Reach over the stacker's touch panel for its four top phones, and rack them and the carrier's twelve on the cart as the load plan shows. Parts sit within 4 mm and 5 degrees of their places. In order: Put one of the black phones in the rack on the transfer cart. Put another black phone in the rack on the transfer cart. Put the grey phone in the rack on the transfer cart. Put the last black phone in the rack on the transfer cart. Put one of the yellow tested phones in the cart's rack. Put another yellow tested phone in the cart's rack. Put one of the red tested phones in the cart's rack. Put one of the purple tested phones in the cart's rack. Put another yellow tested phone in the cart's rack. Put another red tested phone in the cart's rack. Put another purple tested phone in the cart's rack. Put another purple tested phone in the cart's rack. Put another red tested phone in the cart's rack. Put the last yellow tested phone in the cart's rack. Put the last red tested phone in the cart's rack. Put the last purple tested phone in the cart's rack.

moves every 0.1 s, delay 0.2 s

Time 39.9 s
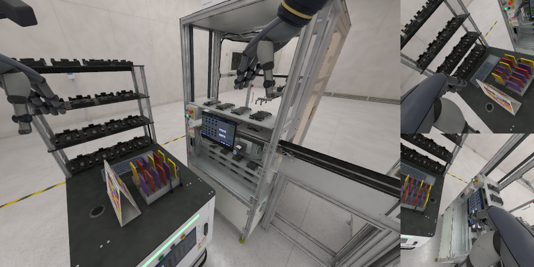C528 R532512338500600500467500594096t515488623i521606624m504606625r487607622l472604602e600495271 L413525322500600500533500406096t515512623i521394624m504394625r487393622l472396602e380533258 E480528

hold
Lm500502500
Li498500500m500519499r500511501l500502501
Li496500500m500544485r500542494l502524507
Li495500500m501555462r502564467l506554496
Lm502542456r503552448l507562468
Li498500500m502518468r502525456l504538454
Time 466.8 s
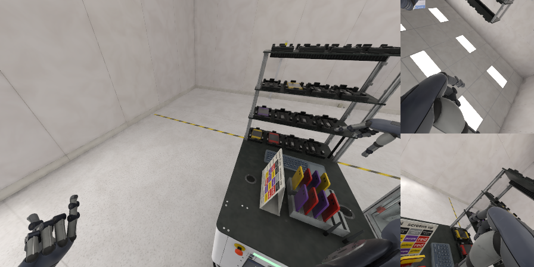C534 R643576351476590537453456577071t515488623i515605624m506543574r490540566l479539560e615508273 L412581292461445574410539482072t515512623i515394623m506456574r490459566l478461559e436629178 E480534

R511515496490513510500
R512516496490513510500
R513517496490513509500
R512518496491513509500
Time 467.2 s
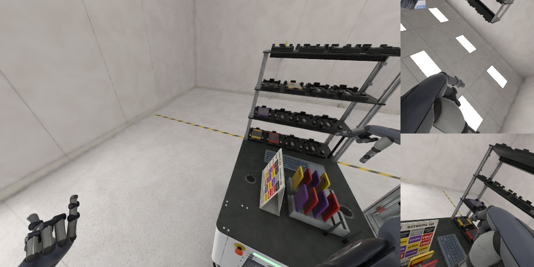C534 R646583350468590530476462589071t515488623i515605624m506543574r490540566l479539560e616510276 L412581292462445574410539482072t515512623i515394623m506456574r490459566l478461559e436629178 E480534

R512519495491513509500
R512520495490513509500
R512521496489512510500
R513521497490512510500e503515513
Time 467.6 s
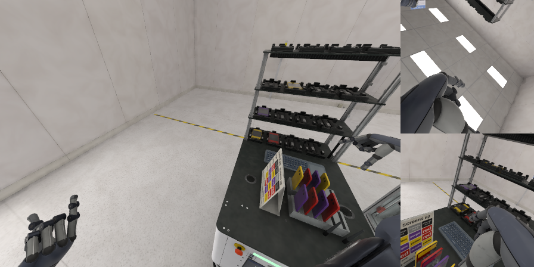C534 R651590348461589524498473596071t515488623i515605624m506543574r490540566l479539560e617514279 L412581292462445574410539482072t515512623i515394623m506456574r490459566l478461559e436629178 E480534

R513523496490512509500
R513524496489513509500
R512523496489513509500
R512525496489512509500
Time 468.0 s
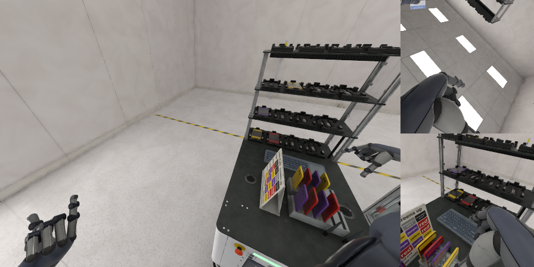C534 R657600346451586518519490598071t515488623i515605624m506543574r490540566l479539560e619520284 L412581292462445574410539482072t515512623i515394623m506456574r490459566l478461559e436629178 E480534

R511530497490511509500
R509536498491511508500
R504541500493508505500
R498543501496504503500
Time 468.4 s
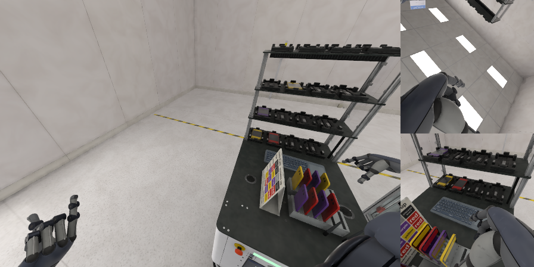C534 R661612345443581514536509593071t515488623i515605624m506543574r490540566l479539560e621530287 L412581292462445574410539482072t515512623i515394623m506456574r490459566l478461559e436629178 E480534

R495539502
R494532502500501500500
R496518502
R499506501
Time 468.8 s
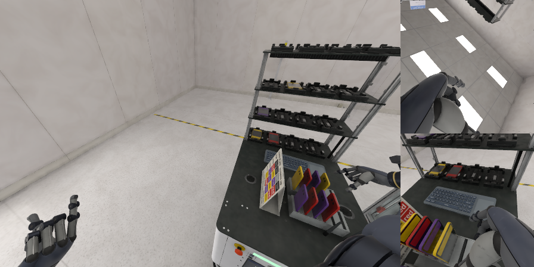C534 R660629345440579513541516590071t515488623i515605624m506543574r490540566l479539560e625542287 L412581292462445574410539482072t515512623i515394623m506456574r490459566l478461559e436629178 E480534

hold
hold
hold
hold
hold
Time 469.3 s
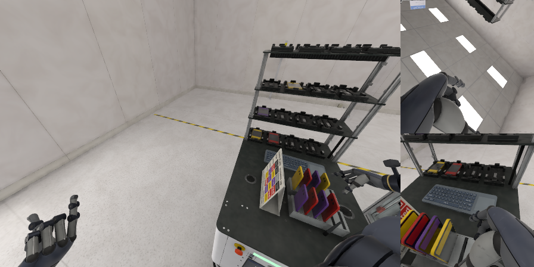C534 R660632346440579514541515590071t515488623i515605624m506543574r490540566l479539560e626545286 L412581292462445574410539482072t515512623i515394623m506456574r490459566l478461559e436629178 E480534

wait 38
R491510502
R483521505
R480527506499500500500
R480526505
R482522503
